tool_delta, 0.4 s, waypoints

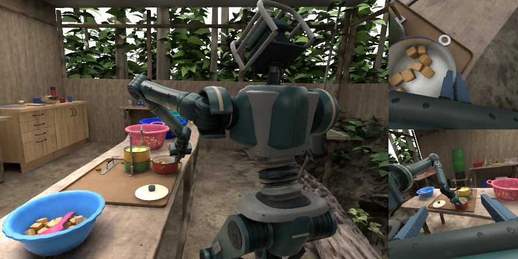R 341 112 1196, -96 7 -26, -26 -8 96, 110. L -83 399 1127, -19 81 55, 94 0 33, 5. Base. Camera 459, 0 20 98, 100 -2 0

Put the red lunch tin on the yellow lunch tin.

R500500500 L596491377500501501495 B500500500
